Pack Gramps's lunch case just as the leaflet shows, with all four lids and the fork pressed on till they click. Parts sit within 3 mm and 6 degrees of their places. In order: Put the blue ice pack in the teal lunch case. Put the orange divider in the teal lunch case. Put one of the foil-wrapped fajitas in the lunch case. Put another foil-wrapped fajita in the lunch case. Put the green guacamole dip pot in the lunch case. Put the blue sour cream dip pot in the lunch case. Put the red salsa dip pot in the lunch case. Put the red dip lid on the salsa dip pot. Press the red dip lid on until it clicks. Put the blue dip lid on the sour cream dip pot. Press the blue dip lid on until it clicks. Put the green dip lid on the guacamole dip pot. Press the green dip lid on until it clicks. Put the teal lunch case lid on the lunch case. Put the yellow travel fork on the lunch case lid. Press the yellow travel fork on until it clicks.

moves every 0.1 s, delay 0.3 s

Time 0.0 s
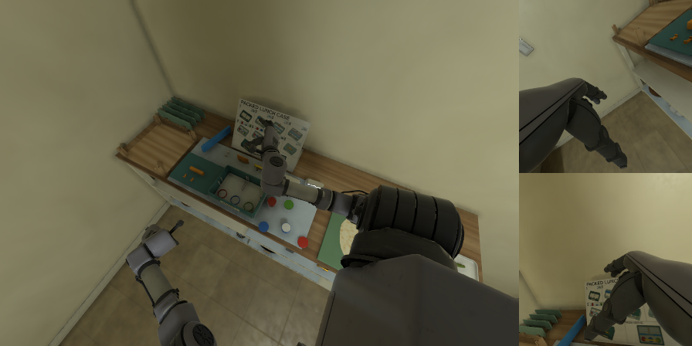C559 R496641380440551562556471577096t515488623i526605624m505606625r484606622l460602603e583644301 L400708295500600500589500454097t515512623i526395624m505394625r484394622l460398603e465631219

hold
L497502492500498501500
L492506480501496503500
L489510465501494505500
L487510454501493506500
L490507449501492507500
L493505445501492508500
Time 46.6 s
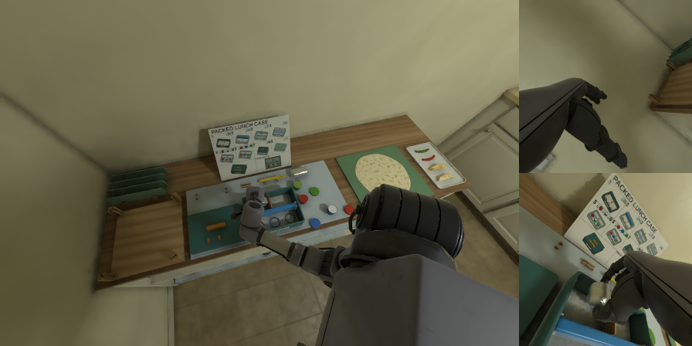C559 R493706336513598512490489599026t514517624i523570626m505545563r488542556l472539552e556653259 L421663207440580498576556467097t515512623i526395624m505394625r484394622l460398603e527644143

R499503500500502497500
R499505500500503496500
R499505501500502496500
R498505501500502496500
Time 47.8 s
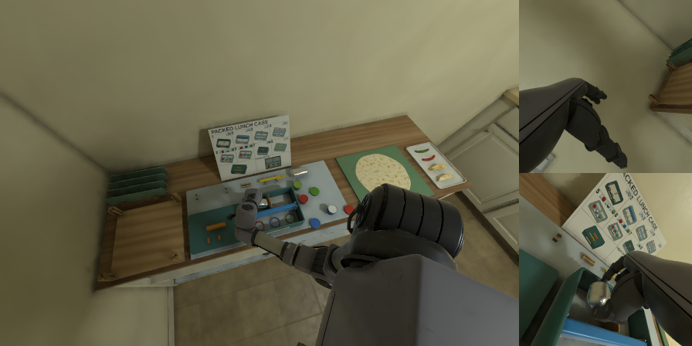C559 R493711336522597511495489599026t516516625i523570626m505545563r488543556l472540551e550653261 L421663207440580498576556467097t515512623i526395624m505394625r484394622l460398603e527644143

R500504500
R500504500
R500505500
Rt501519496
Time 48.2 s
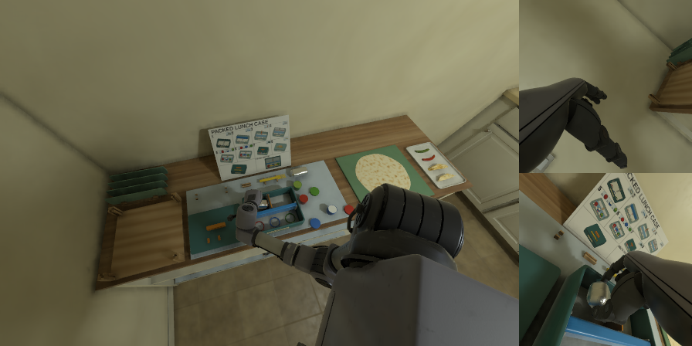C559 R493713336522597511495489599026t516516625i523570626m505545563r488543555l472540551e550653261 L421663207440580498576556467097t515512623i526395624m505394625r484394622l460398603e527644143

hold
hold
R500500500t501509499i499491498
R501500499t501500500i500499500
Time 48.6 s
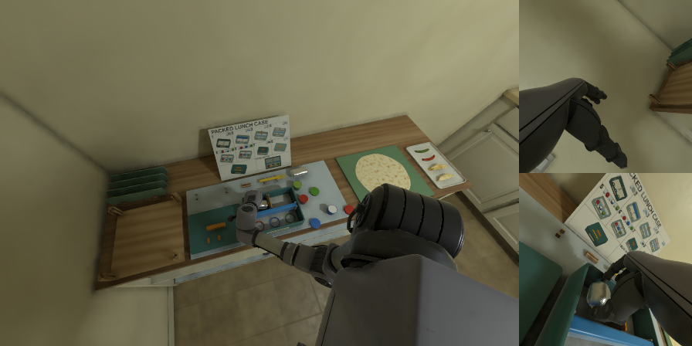C559 R493715336522597511495489599026t515516624i523570626m505545563r488543555l472540551e550653261 L421663207440580498576556467097t515512623i526395624m505394625r484394622l460398603e527644143

Rt501499500i500501500
hold
Rt501500500i500501500
Rt501499500
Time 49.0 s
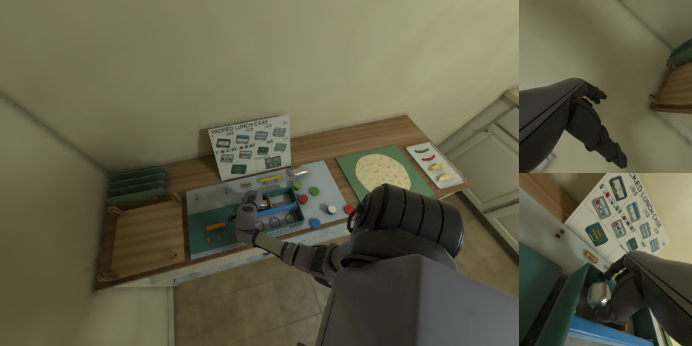C559 R493715336522597511495489599027t514516624i523571626m505545563r488543555l472540551e550653261 L421663207440580498576556467097t515512623i526395624m505394625r484394622l460398603e527644143

Rt500495500i500504500m500500501r500500501
R500498500t500495500i501508499m500499505r500498505l500499504
R500492500t500498500m500500506r500497506l501497505
R500485500m500500506r500498507l501498506
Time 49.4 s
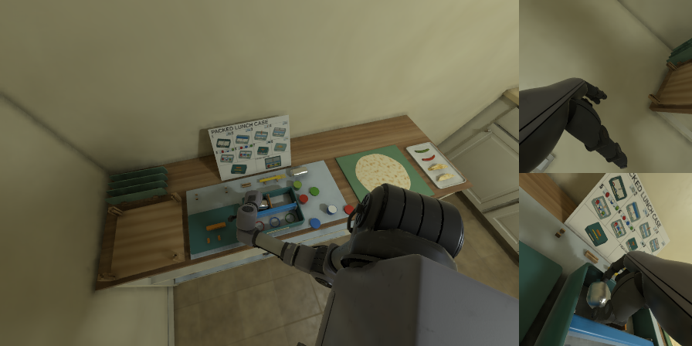C559 R493715336522597511495489599030t515514624i523573626m505545563r488543555l472540551e550653261 L421663207440580498576556467097t515512623i526395624m505394625r484394622l460398603e527644143

R500481501t500501500i501506500m500500506r500499505l500499505
R500483500t500502500i500501500m500499505r500500504
R500490500t500503500i500498501l500500502
hold
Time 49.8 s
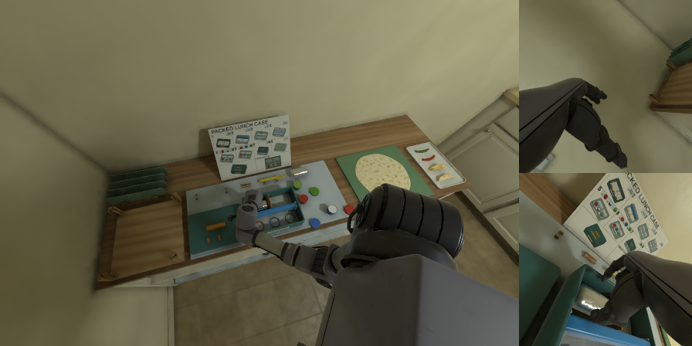C559 R493712336522597511495489599036t515511624i523580625m505545569r489540562l473538556e550653260 L421663207440580498576556467097t515512623i526395624m505394625r484394622l460398603e527644143

R499499500i500498500
hold
hold
hold
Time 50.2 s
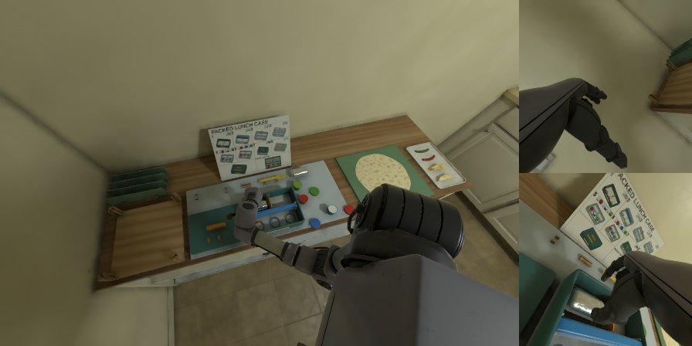C559 R493707336522597511495489599033t515513624i523580626m505544574r489540566l473538559e551653260 L421663207440580498576556467097t515512623i526395624m505394625r484394622l460398603e527644143

R511499509500500499500t500496500i501504500
R523499518t500494500i501507500
R535499527500499499500
R541500530500498499500
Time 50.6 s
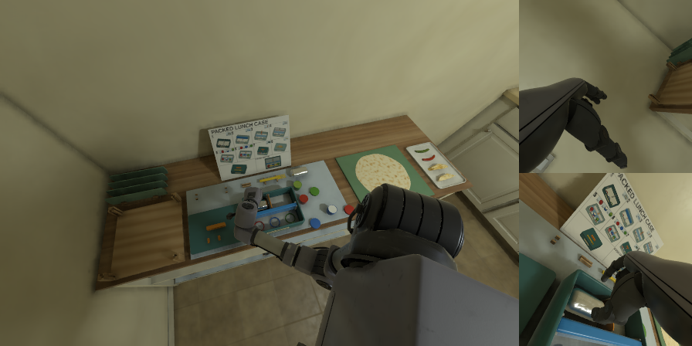C559 R493707336522597511495489599032t515514624i523579625m505543574r489540566l473538559e550653260 L421663207440580498576556467097t515512623i526395624m505394625r484394622l460398603e527644143

R544499534
R544499534501499499500
R544500534501499498500
R545500533501499498500
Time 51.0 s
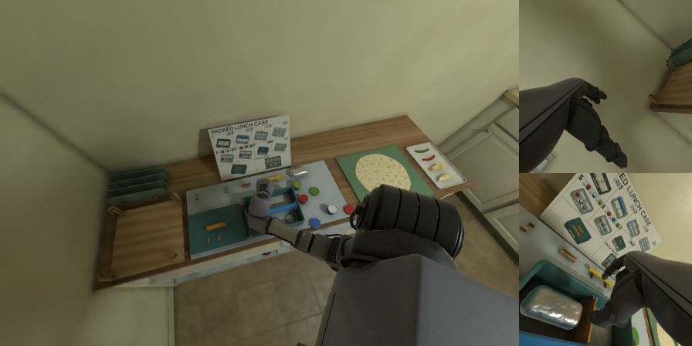C559 R508707347523597512493490599041t515508624i524585625m505543574r489540566l473538559e563653268 L421663207440580498576556467097t515512623i526395624m505394625r484394622l460398603e527644142

R544500534501499499500
R543500533501499499500
R543499533501499498500
R544499534501499498500
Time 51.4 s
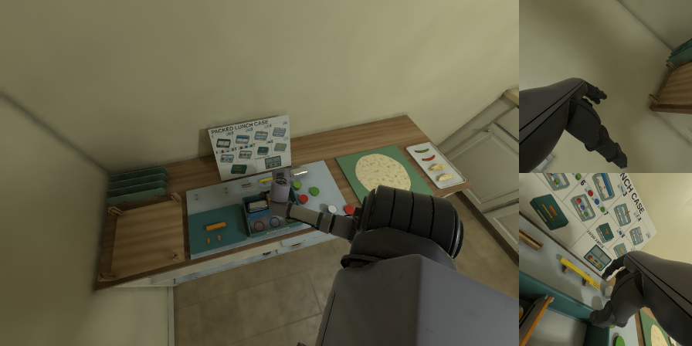C559 R527707361525596513492489599041t515508624i524585625m505543574r489540566l473538559e581647283 L421663207440580498576556467097t515512623i526395624m505394625r484394622l460398603e527644142

R544500535501498499500
R544501534
R543505532501499499500
R539510530501499498500
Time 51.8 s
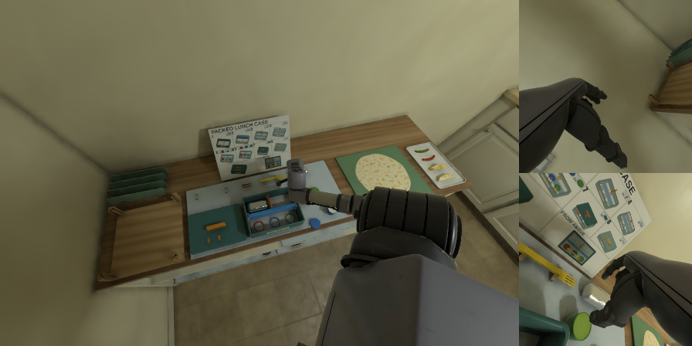C559 R546707375527595515490488599041t515508624i524585625m505543574r489540566l473538559e596636297 L421663207440580498576556467097t515512623i526395624m505394625r484394622l460398603e527644142

R525517519
R512520509
R503515501
R500506500
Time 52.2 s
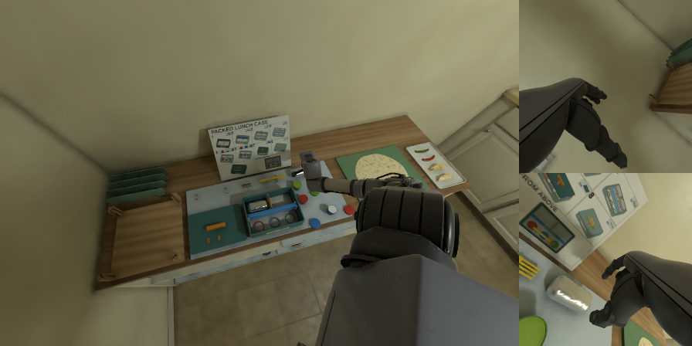C559 R563710388528595516488487598041t515508624i524585625m505544574r489540566l473538559e603625307 L421663207440580498576556467097t515512623i526395624m505394625r484394622l460398603e527644142

hold
hold
R499506499
R499513499501499501500
